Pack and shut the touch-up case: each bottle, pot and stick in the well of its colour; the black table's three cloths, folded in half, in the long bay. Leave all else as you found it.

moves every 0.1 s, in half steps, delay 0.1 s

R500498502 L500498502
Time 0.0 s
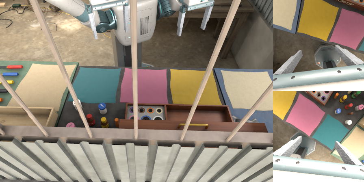C551 R473621429500600500408500462128e399579461 L568634452500600500408500462128e617582520

B502502495
B508507484
B517514467
B526520451
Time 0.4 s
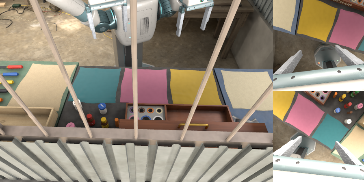C551 R471621429500600500406500465128e398579462 L567633449500600500406500465128e617582517

B532525439
B536528431
B538529427
B538528427
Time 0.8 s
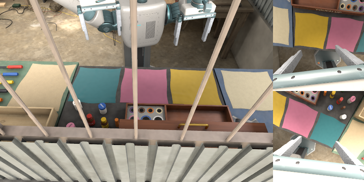C551 R464621425500600500402500482128e398579470 L562634428500600500402500482128e622582490

R499498504 L499498504 B536526431
B531523440
B524519453
B516513469
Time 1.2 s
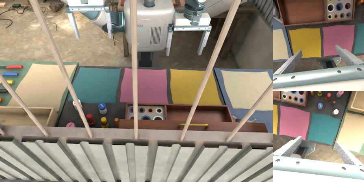C551 R454621423500600501400500500128e397579481 L551634408500600500400500500128e622582456

B507506485
hold
hold
hold
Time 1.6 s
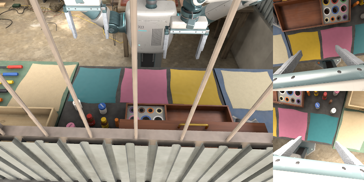C551 R452621424500600500400500504128e398579484 L548634405500600500400500504128e620582446

hold
hold
hold
hold
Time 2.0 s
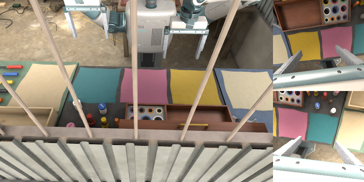C551 R452621424500600500400500504128e398579484 L548634404500600500400500504128e620582446

hold
R500492502e501494496 L500492502e497496496
R500478502e501480496 L502478502e497482496
R502460502e501462496 L502460502e497464496
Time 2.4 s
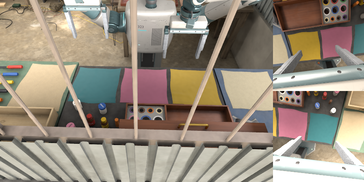C551 R452621424500600500400500504128e398579484 L548634404500600500400500504128e620582446

R502442502e503448495 L500442502e498450498
R503430504e505440495 L500430502e496442499
R500428502e505440495 L500430502e496440499
R500434502e503440495 L502434502e497442496
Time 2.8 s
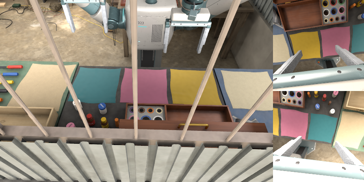C551 R452612424500600500400500504128e398573484 L548625404500600500400500504128e620575446

R500436502e503440495 L500438502e497442496
R502440502e501440496 L500438502e499442496
R502438502e501440496 L500438502e497442496
R503440504e501440496 L501440504e499442496
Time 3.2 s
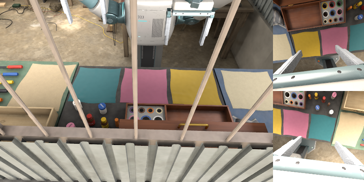C551 R452603424500600500400500504128e398563484 L548615404500600500400500504128e620566446

R503444504e499442496 L503444504e499444496
R501456504e497448496 L502456502e501448496
R500472502e497464496 L502472502e501466496
hold
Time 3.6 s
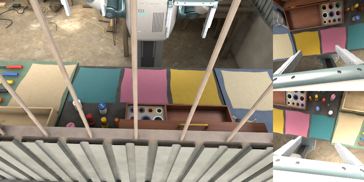C551 R452595424500600500400500504128e398554484 L548607404500600500400500504128e620557446

hold
hold
hold
hold
R501504496
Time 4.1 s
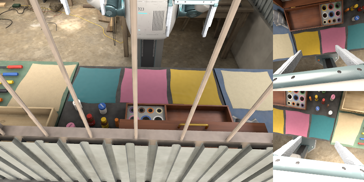C551 R452594424500600500400500504128e398552484 L548607404500600500400500504128e620555446

R501516486500500500491
R499536470
R497556452500500500491
R496578436e499526451
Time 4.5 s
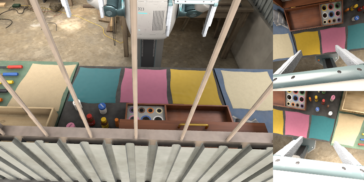C551 R452597421500600500400500504111e398553483 L548607404500600500400500504128e620555446

R496592421500500500491e502530443
R495602416e503534436
R494604412498500500491e504538432
R494606412e507540430
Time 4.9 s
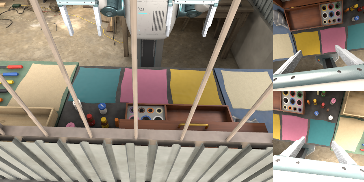C551 R451611409500600501400500504093e397557475 L548607404500600500400500504128e620555446

R494606412498500500491e511542429
R496606411e511548425
R496606409498500500492e505566418
R494606410
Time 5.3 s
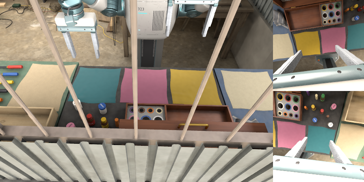C551 R450627395500600501400500504076e399563464 L548607404500600500400500504128e620555446

R494606410498500500491
R494606410
R494606412498500500491
R496606411
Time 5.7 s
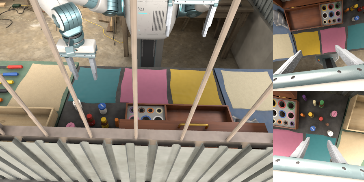C551 R448644381500600501400500504058e400573452 L548607404500600500400500504128e620554446

R494604412498500500494e536560430
R495596418e537556436
R495586426
R496566444
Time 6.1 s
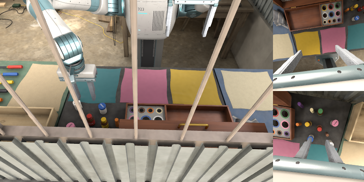C551 R447660367500600501400500504052e405583441 L548607404500600500400500504128e620555446

R499546460e516546465
R498526478e508532478
R500510490498500500497
hold
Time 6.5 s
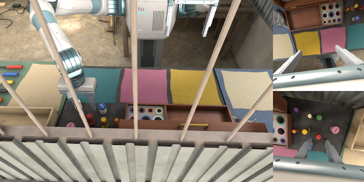C551 R447668360500600501400500504052e407589436 L548607404500600500400500504128e620554446

hold
hold
hold
R500498502
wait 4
R501496504
hold
hold
R501496504
hold
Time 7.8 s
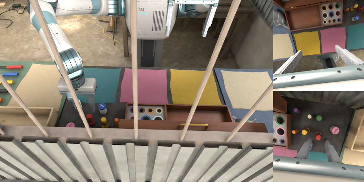C551 R447668360500600500400500504049e407590435 L548607404500600500400500504128e620555446

hold
R502502502496500501500
R502506502492500499497
R502518502484500501500
R500528500478500500500
R500542500472502501500
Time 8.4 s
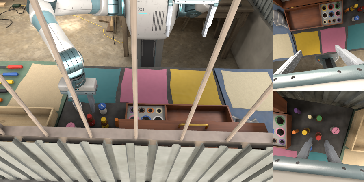C551 R447669360500600497400500504046e406590437 L548607404500600500400500504128e620555446

R500550500470502501500
R502554502476500500500
R504550501484500501497
R502542502492500499497
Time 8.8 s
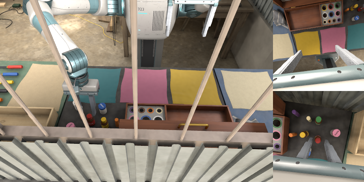C551 R447676360499598482400499505046e400591440 L548606404500600500400500504128e620555446

R502532502e501512494
R500520502
hold
hold
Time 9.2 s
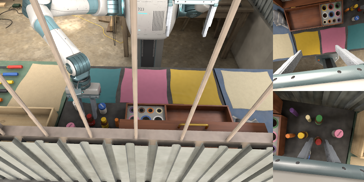C551 R447682360499598479400500505043e399593440 L548607404500600500400500504128e620555446

hold
hold
R502498502500500500497
hold
R502498502500500500497
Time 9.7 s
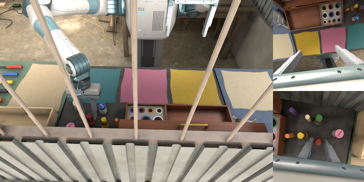C551 R447683360499598479400500505040e399593440 L548607404500600500400500504128e620555446

R500498502500500500497
R500498502500500500497
R500498502500500500497
R500496502500500500497
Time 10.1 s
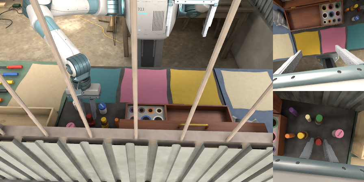C551 R447683360499598479400500505034e399593440 L548607404500600500400500504128e620555446

R500496502500500500497
R500496502500500500497
R502498502500500500497
R502498502500500500497
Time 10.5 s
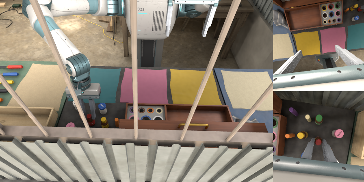C551 R447683360499598479400500505028e399593440 L548607404500600500400500504128e620555446

R502498502500500500497
R500498502500500500497
R501498504500500500497
R501498504500500500497
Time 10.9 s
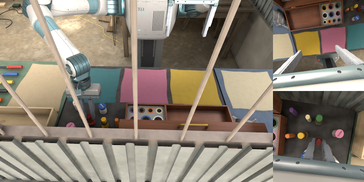C551 R447683360499598479400500505023e399593440 L548607404500600500400500504128e620555446

R500498502500500500497
R500498502
R500498502500500500497
R500498502500500500497
hold
R500498502498500500497
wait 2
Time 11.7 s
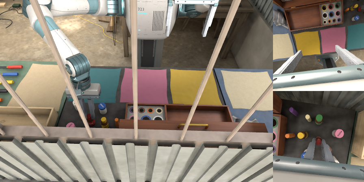C551 R447683360499598479400500505022e399593440 L548607404500600500400500504128e620555446

hold
R500488502
R502476502
R502450502
R502426502
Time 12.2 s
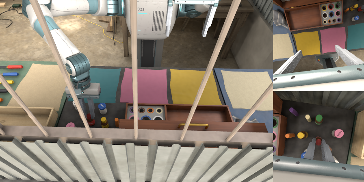C551 R447682360499598479400500505022e399593441 L548607404500600500400500504128e620555446

R502400502e512460510
R508386501e518452511
R531388494
R561404489500498502500
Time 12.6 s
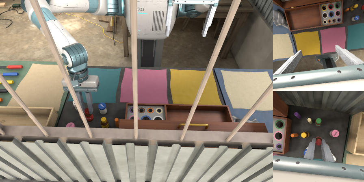C551 R447669360499598479400500505022e399587443 L548606404500600500400500504128e620554446

R594436481
R615464475
R627486473e601486443
R631496472500500500500e607492442
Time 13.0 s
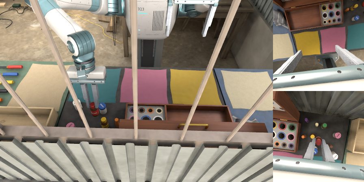C551 R458657357499598479400500505022e408582439 L548606404500600500400500504128e620555446

R631498472e610496443
R631498472e612504445
R631498472e615508448
R633498472e617514452
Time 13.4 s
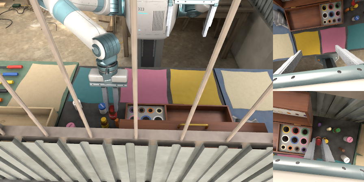C551 R478657352498598479400499505022e424580431 L548606404500600500400500504128e620554446

R631500472e620518456
R629506472e620524458
R614530477e607534460
R592556481e587544464
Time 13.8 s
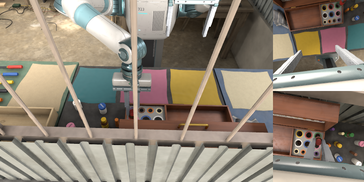C551 R498657348498598480400499505022e442582424 L548607404500600500400500504128e620555446

R557574490
R530576495
R510562500
R502544502500498500500
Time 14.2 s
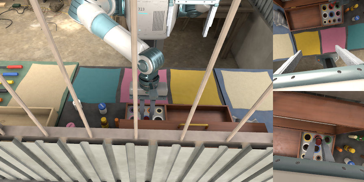C551 R510667345498598479400499505022e452588420 L548607404500600500400500504128e620555446

R498526502
hold
hold
hold
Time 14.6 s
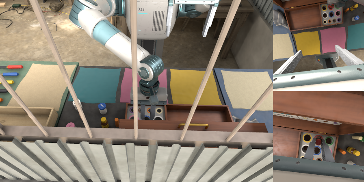C551 R510673345498598479400499504022e453590419 L548607404500600500400500504128e620554446

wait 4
R498498502
hold
hold
hold
R496500503
R496504503
R496508503
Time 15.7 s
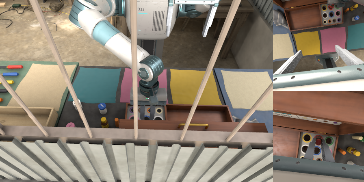C551 R510673345498598480400499504022e452591419 L548607404500600500400500504128e620555446

R498510502
R498512502
R500512502
R500512502
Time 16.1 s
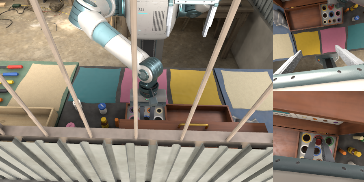C551 R510675345498598480400499504022e452591418 L548607404500600500400500504128e620555446

R500512502
R498512502
R498512502
R498512502
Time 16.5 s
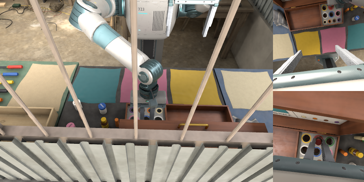C551 R510677345498598480400499504022e452593418 L548607404500600500400500504128e620555446

R498512502
R498514502
R498514502
R500514502
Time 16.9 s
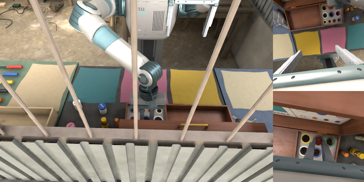C551 R510680345498598479400499504022e452594417 L548607404500600500400500504128e620555446

R500510502
hold
hold
R498502502500500500513
hold
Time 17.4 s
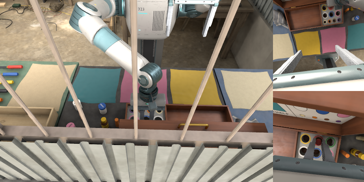C551 R510681345498598479400499504022e452595417 L548606404500600500400500504128e620554446

hold
R500498502
hold
hold
hold
